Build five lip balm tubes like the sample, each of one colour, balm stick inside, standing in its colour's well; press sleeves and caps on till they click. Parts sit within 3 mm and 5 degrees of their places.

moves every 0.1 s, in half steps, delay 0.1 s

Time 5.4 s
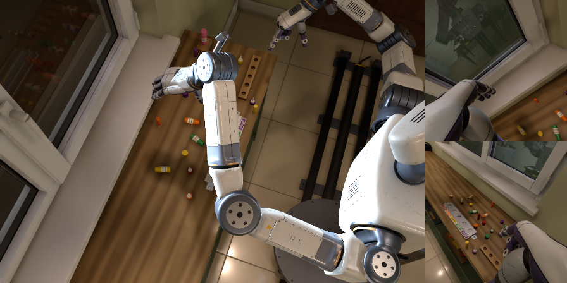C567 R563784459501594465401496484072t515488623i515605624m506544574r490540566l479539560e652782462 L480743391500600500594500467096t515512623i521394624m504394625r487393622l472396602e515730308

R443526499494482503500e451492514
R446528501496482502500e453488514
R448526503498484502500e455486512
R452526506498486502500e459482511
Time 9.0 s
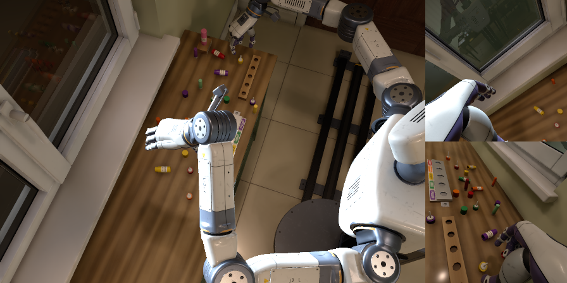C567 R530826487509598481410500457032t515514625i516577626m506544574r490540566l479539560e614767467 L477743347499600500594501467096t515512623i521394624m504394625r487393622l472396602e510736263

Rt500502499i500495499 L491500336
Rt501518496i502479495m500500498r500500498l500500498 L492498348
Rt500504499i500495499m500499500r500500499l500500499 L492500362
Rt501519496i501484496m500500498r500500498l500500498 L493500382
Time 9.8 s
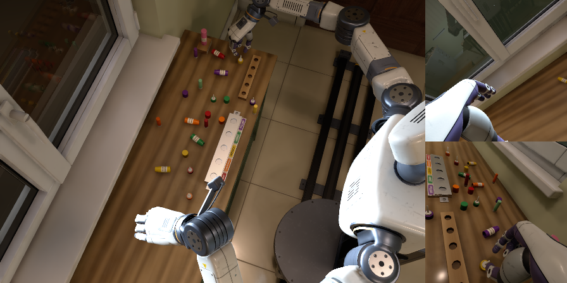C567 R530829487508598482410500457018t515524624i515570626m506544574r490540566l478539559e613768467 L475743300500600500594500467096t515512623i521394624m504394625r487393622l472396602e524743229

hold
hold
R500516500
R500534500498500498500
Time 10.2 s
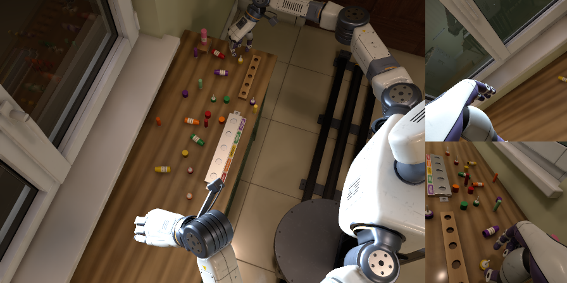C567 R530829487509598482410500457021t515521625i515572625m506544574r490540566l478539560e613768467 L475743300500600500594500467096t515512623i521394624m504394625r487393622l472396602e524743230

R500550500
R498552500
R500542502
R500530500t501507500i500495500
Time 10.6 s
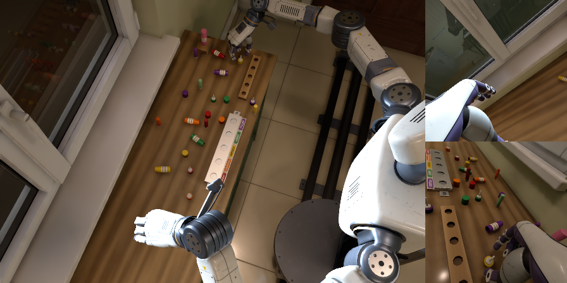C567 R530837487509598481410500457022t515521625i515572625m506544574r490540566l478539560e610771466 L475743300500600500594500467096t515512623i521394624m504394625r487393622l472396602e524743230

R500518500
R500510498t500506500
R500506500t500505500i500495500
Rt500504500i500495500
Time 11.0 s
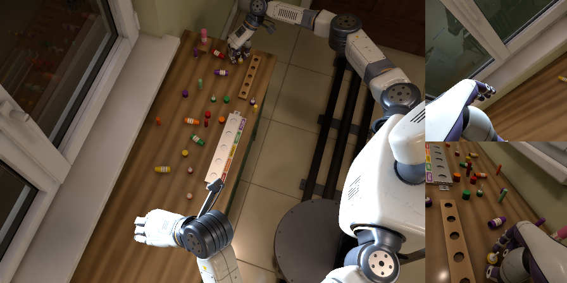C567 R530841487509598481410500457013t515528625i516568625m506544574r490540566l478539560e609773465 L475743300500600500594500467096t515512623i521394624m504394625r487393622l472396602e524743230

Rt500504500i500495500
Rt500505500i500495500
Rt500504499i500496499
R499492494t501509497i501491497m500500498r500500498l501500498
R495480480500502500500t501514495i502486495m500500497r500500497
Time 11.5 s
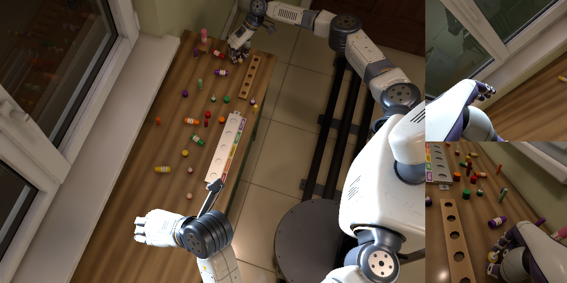C567 R530841487509598481410500457008t515531625i515564626m506544574r490540566l478539560e609774465 L475743300500600500594500467096t515512623i521394624m504394625r487393622l472396602e524743230

R492468457500506500500m500500497l501500497
R486466427500508502500t501515496i502486496m500500497r500500497
R483474399500512502500m500500497r500500497l501500498e554476515
R478480376500516500500m500500497l500500498e544474512
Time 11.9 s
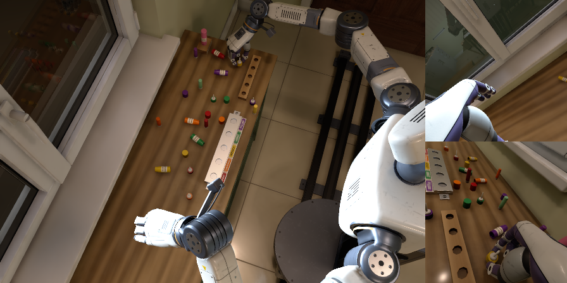C567 R528837480509598481409500460006t515532624i515563625m506544571r490540563l479539557e615771467 L475743300500600500594500467096t515512623i521394624m504394625r487393622l472396602e524743230

R475484366500518500500m500500497r500500497l500500498e531478508
R474488360500520502500e517484506
R474490360498522502500t501514495m500500497r500501497l500501498e504486503
R475492358498522502500
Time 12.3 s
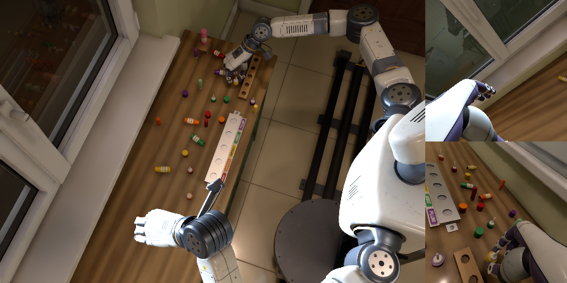C567 R524833455506598481405500470006t515532625i515563626m506544567r490540560l479540554e622767469 L475743300500600500594500467096t515512623i521394624m504394625r487393622l472396602e524743230

R474492360498522500500m500500497r500501498l500501498
R476492362498522500500
R474494360498522500500
R474496360498520502500m500501499r500501499l500501499
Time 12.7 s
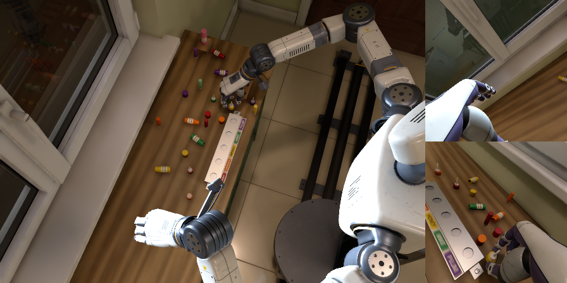C567 R519832428503598480401499484006t515532624i515563626m506544564r490541557l478541552e617766468 L475743300500600500594500467096t515512623i521394624m504394625r487393622l472396602e524743230

R475498370500518502500
R479504386500514502500
R482510410500512500500t501514496r499501499
R488518437
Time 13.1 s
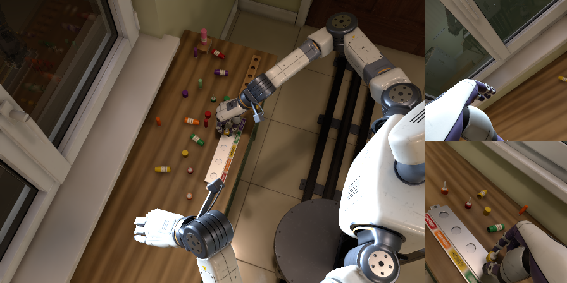C567 R514832403499598479400498496007t515532624i515563626m506545563r490542557l478542551e605773464 L475743300500600500594500467096t515512623i521394624m504394625r487393622l472396602e524743230

R493516465500504500500e474514485
R498512486
hold
hold
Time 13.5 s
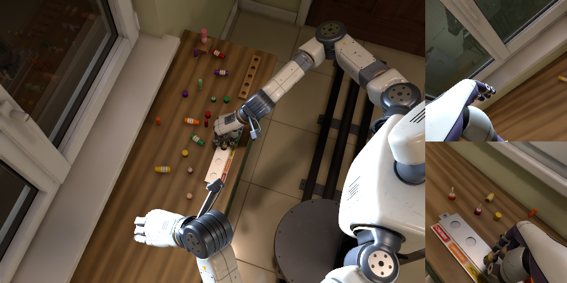C567 R512834394498598479400498499007t515532624i515563626m506545563r490542556l478542551e599777460 L475743300500600500594500467096t515512623i521394624m504394625r487393622l472396602e524743230

R500500500
R500502500
R500510500498500498500
R500518502496500499500
R500520502496500499500
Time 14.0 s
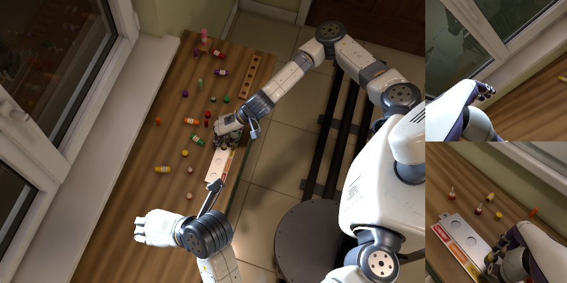C567 R512835394499598479400499499007t515532624i515563626m506545563r490542556l478542551e599777460 L475743300500600500594500467096t515512623i521394624m504394625r487393622l472396602e524743230

R500514500t501510497i502489497r500501500
R500508500t500504499i500496499r500501500
R500506500t500499500i500501500r500499500
Rt500497500i500503500r500499500
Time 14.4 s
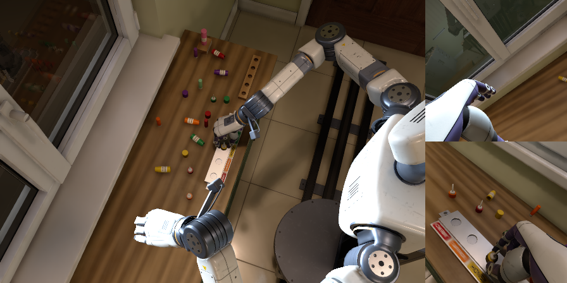C567 R512838394499597477400499499008t515532624i515564626m506545563r490543556l478542551e599778460 L475743300500600500594500467096t515512623i521394624m504394625r487393622l472396602e524743230

Rt500495500i500505500
Rt500491500i500506499m500498503r500499504l501498502
Rt500490500i500506499m500499504l500499503
Rt500490501i500505500m500499509r500499507l501498506
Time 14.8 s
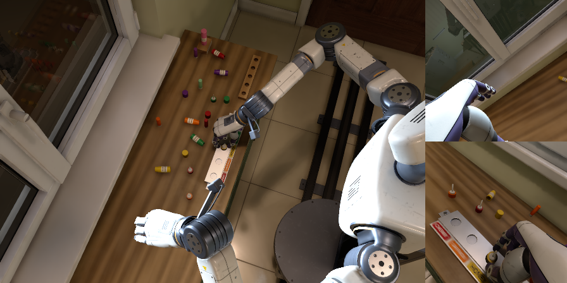C567 R512838394499597477400499499013t516528624i515569625m506544565r490541558l478541552e599778460 L475743300500600500594500467096t515512623i521394624m504394625r487393622l472396602e524743230

Rt499492501i500500501m500499507l500500504
Rm500500506r500500504l500500502
R500494498t499491500i500501500r500500502l500500502
R495476495t499491500r500500502
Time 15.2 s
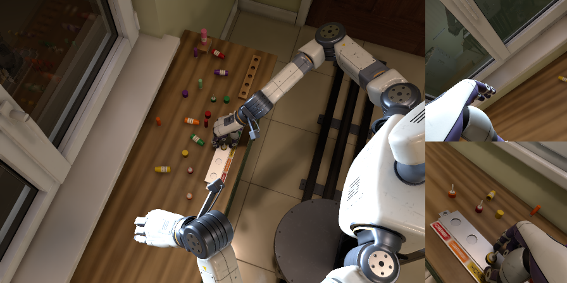C567 R512838394499597477400499499019t516523624i515571626m506543573r490540564l478540557e599778460 L475743300500600500594500467096t515512623i521394624m504394625r487393622l472396602e524743230

R475458481500502500500t499496500
R449448464502504500500t500503500m500500501l501500501
R425458447502506500500i500497500
R411474437502508500500t501508499i501492499m500500499r500500499l501500500e406502442
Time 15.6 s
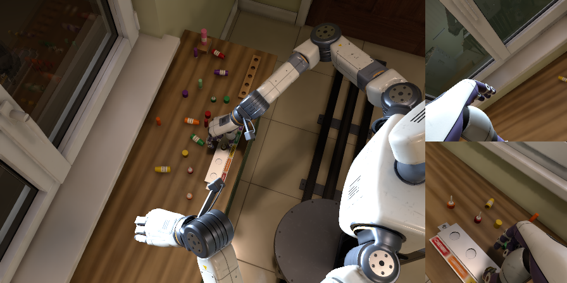C567 R506830390499597478400499501026t515518624i515573625m506543574r490540566l479540559e594777458 L475743300500600500594500467096t515512623i521394624m504394625r487393622l472396602e524743230

R409490435502510500500t500503500i500497500m499500500r500500501l500499501e404502432
R411496437502508500500i500502500
R425500447502506500500m500500501r500500501
R442504457502504500500
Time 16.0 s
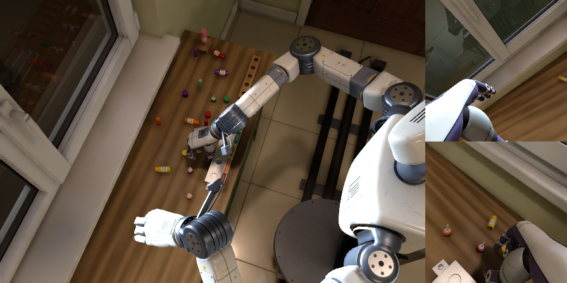C567 R487828376499598479400500506021t515521624i516571625m506543574r490540567l479539560e573778443 L475743300500600500594500467096t515512623i521394624m504394625r487393622l472396602e524743230

R464504474
R484504488500502502500
R496500499
hold
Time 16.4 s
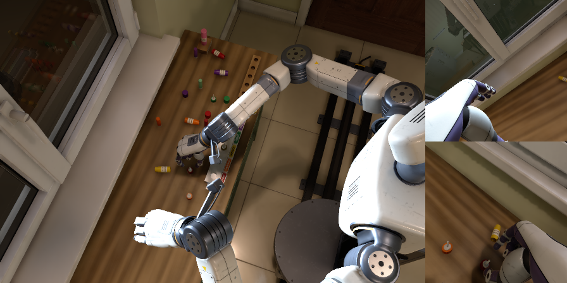C567 R483829373499598479400500508021t515521624i516572625m506543574r490540566l479539560e569778438 L475743300500600500594500467096t515512623i521394624m504394625r487393622l472396602e524743230

hold
R500518500
R500536500
R500550500
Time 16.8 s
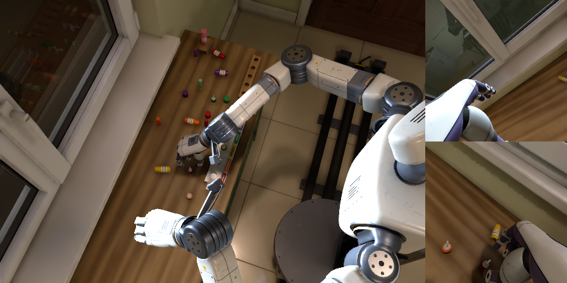C567 R483832373498598479400500508021t515521624i516572625m506543574r490540566l479539560e570780438 L475743300500600500594500467096t515512623i521394624m504394625r487393622l472396602e524743230

R500548502
R500542502
R500532500t500505500i499496500e501508496
R500520500
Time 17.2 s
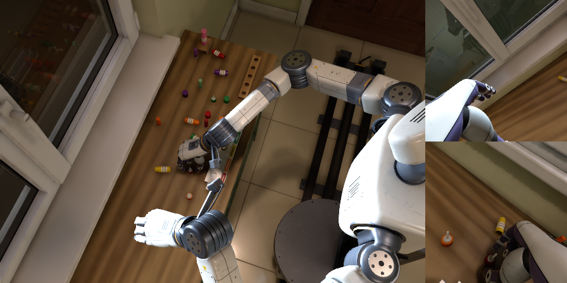C567 R483839373498598479400500508021t515521624i516572625m506543574r490540566l479539560e570783436 L475743300500600500594500467096t515512623i521394624m504394625r487393622l472396602e524743230

R500510500t500505500i500495500
R500504500t500504500i500495500
Rt500503500i500495500
Rt500503500i500495500
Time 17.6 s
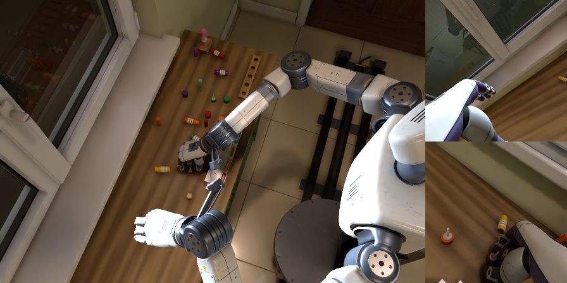C567 R483841373498598479400500508011t515528624i515565626m506543574r490540566l479539560e570784436 L475743300500600500594500467096t515512623i521394624m504394625r487393622l472396602e524743230

Rt500504500i501495500
Ri501495500
R504490499t500501499i500497499
R512474496500502500500t501506498i501493497m500500498r500500498l500501499
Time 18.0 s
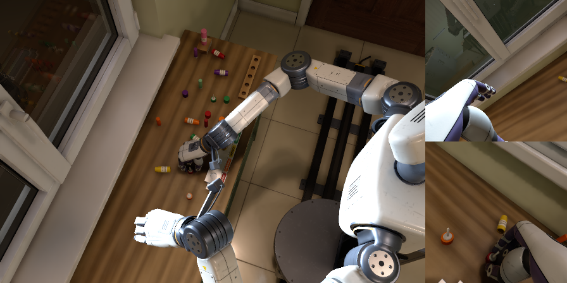C567 R483841373498598479400500508009t515529625i516562626m506543574r490540566l479539560e570783436 L475743300500600500594500467096t515512623i521394624m504394625r487393622l472396602e524743230

R527464492500504500500t501511497i501489496m500500497r500500497l501500497
R549466488500506500500t501513496i502489496m500500497l501501497
R566474483500508502500m500500497r500500497
R576484480500510502500t501513496i502488496m500500497r500500497l501501497
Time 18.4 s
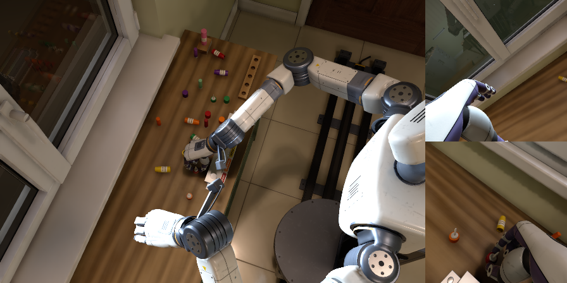C567 R489835371497598479401499511007t515530624i516561625m506544572r490540564l479539557e572783439 L475743300500600500594500467096t515512623i521394624m504394625r487393622l472396602e524743230

R570494481500508500500m500500497e522510517
R556502485500506500500m500500497r500500497l500500498e516508512
R537504489m500500497r500500497l500500498
R519504493500502500500
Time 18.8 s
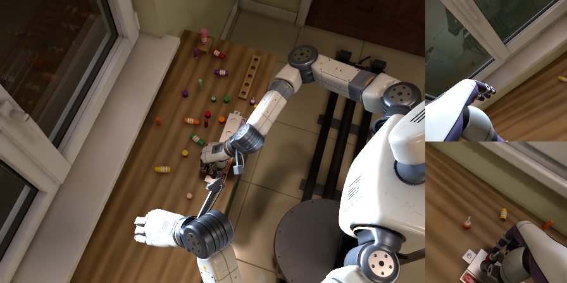C567 R501834368495598480401498516007t515531624i516561625m507544568r490540560l479540554e577785442 L475743300500600500594500467096t515512623i521394624m504394625r487393622l472396602e524743230

Rm500500497r500501497l500501498
hold
R498500500
Rm500501498r500501499l500501499
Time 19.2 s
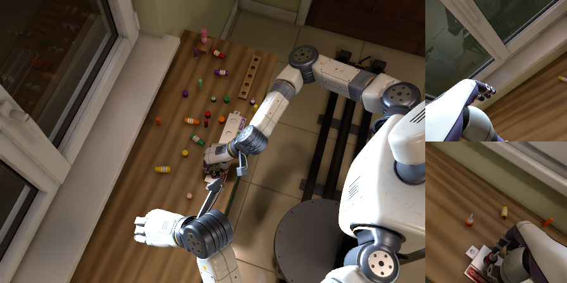C567 R503834368495598480401498517007t515531624i516561625m507544565r490541557l479541552e578785443 L475743300500600500594500467096t515512623i521394624m504394625r487393622l472396602e524743230

hold
R500504500500500498500
R498512500499500496500r499501499
R498518500497500494500
R498518500
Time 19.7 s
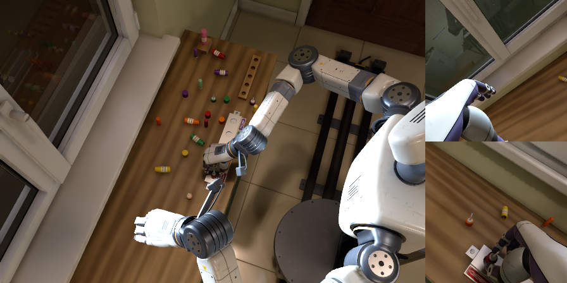C567 R503835368496598480401499517007t515531624i516561625m507545563r490542556l478542551e577786442 L475743300500600500594500467096t515512623i521394624m504394625r487393622l472396602e524743230

R500512502t501506498i501494498
R500508502t501500500i500499500r501500500
Rt500498500i500502500
Rt500496500i500504500
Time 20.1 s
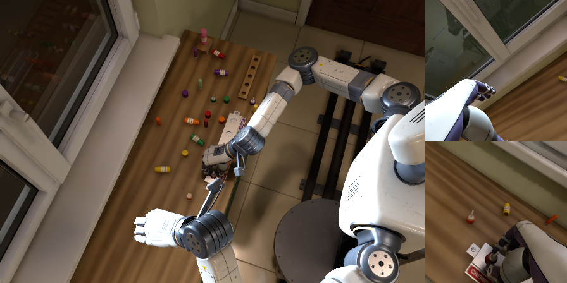C567 R503838368497598478401501517009t516529624i515562625m507545563r490542556l478542551e578787442 L475743300500600500594500467096t515512623i521394624m504394625r487393622l472396602e524743230

Rt500496500i500505500
hold
Rt500499500
R500498500t500496500i500506500m500499502r499499502l500499501
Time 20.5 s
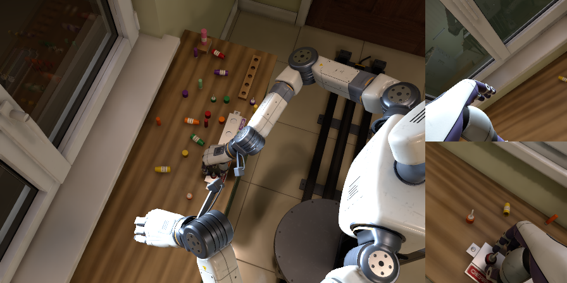C567 R503838368497598478401501517015t516525624i516566625m507545563r491542556l478542551e578787442 L475743300500600500594500467096t515512623i521394624m504394625r487393622l472396602e524743230

R501482504502498500500i499508500m500499506r499499504l500498504
R502460512504498501500i499507500m500498507l501497504
R503442538508492503500t500498500i500503500m500499507r500499506l501499505
R505438566513486506500t499500500m500500506r500499506l501499505e525444549
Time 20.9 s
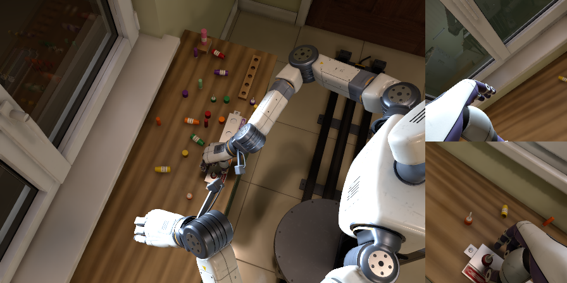C567 R503833369497598480401500516022t516522624i515574625m507543569r490541560l478539555e578785443 L475743300500600500594500467096t515512623i521394624m504394625r487393622l472396602e524743230

R507450600519478510500t500505500i501495500m500501503
R510466620524474511500t500500501i500498501m500501502r500500503
R509484632528470511500t500504500i500496500r500500501
R509496632530468512500t500497500i500501500
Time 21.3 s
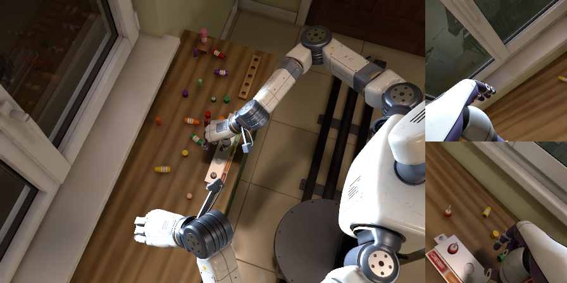C567 R504825389493599493400493500019t515523624i515571626m507544574r490540566l479539559e586775454 L475743300500600500594500467096t515512623i521394624m504394625r487393622l472396602e524743230

R511504628532466512500e577460548
R511506628532466514500e574458541
R510506626532466514500
R512508625532466514500
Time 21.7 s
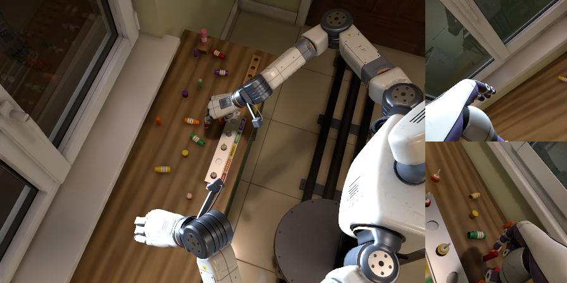C567 R505825415484598511404487476022t515521624i516572625m507544574r490540566l479539559e601767464 L475743300500600500594500467096t515512623i521394624m504394625r487393622l472396602e524743230

R512508625532464514500 L500500500
R510508626534464514500
R510508624532464514500
R512508620532466514500
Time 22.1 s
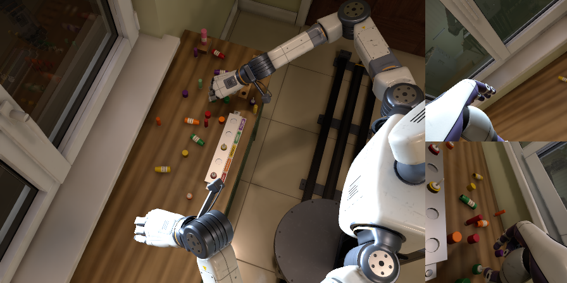C567 R507826440470592527414486451022t515521624i516572625m507544574r490540566l479539559e613762468 L475743300500600500594500467096t515512623i521394624m504394625r487393622l472396602e524743230

R509506604526472511500e523462507
R507504586521478509500e511460505
R503502572517482508500e504480501
R505504570517484508500e520514501
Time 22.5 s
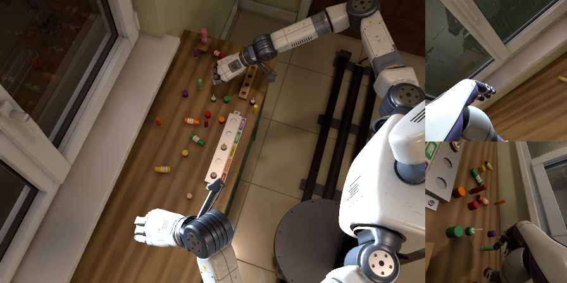C567 R508827459458584535425490435022t515521624i516572625m507544574r490540566l479539559e619755470 L475743300500600500594500467096t515512623i521394624m504394625r487393622l472396602e524743230

R508508574517482506500e530542500
R509510584517480508500e528560496 Le502498500
R508508590517480508500e518552496
R508514594519482508500e509546493
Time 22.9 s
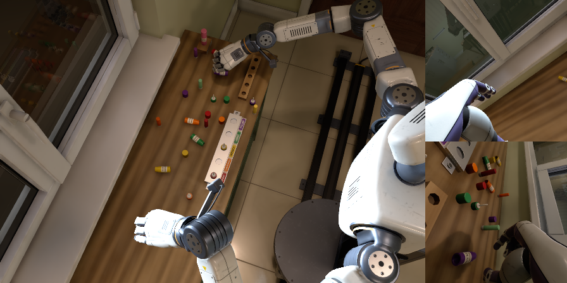C567 R509828477449577538435494424022t515521624i516572625m507544574r490540566l479539559e624763470 L475742300500600500594500467096t515512623i521394624m504394625r487393622l472396602e524743229

R508518592519482508500e495544493
R506522576515486506500
R503526554509490505500
R501520526
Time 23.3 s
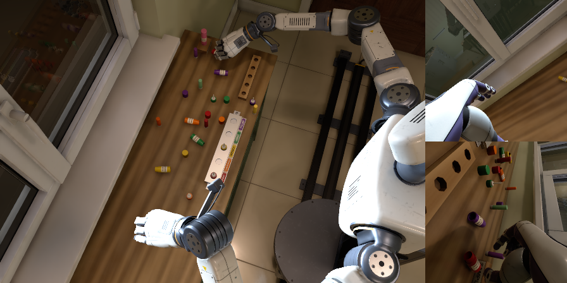C567 R510832491442571540443499418022t515521624i516572625m507544574r490540566l479539559e623770468 L475743300500600500594500467096t515512623i521394624m504394625r487393622l472396602e524743229

hold
R500500500
hold
hold
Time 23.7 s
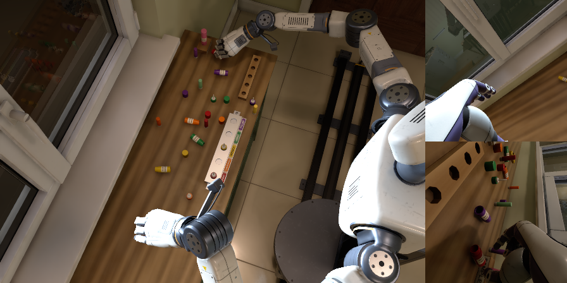C567 R510833493442571540443500418022t515521624i516572625m507544574r490540566l479539559e622771468 L475743300500600500594500467096t515512623i521394624m504394625r487393622l472396602e524743229

R498516500
R498532500
R500542500502498498500
R500540502t500505500i500496500
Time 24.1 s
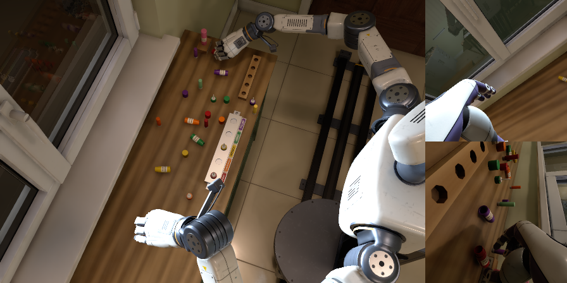C567 R510837493442571540443500418022t515521624i516572625m507544574r490540566l479539559e621773467 L475743300500600500594500467096t515512623i521394624m504394625r487393622l472396602e524743229

R500528500500500500500
R500516500i500496500
Rt500503500i500496500
R500502500t500503500i500496500
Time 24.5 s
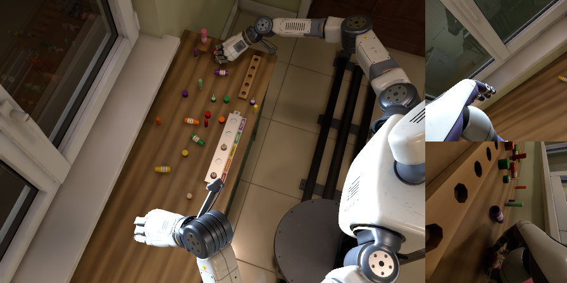C567 R510842493442571540443500418015t515526624i516568625m507544574r490540566l479539559e620776466 L475743300500600500594500467096t515512623i521394624m504394625r487393622l472396602e524743229

Ri500496500
Rt500503500i500496500
Rt500503500i500496500
Rt500503500i500495500
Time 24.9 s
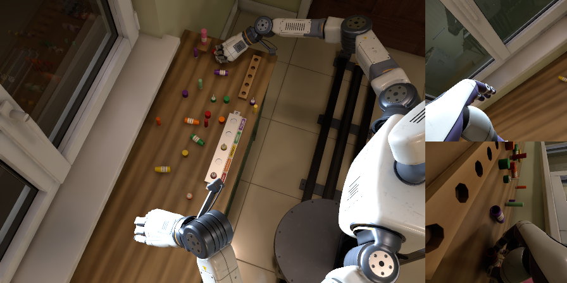C567 R510842493442571540443500418009t515529624i516563626m507544574r490540566l479539559e620777466 L475743300500600500594500467096t515512623i521394624m504394625r487393622l472396602e524743229

Rt500499500i500499500
Rt500507498i501493497m500500499r500500499l500501499
R500490498t501515496i502486495m500500497r500500497l500500498
R499470494500500498500t502520493i503482493l501500497
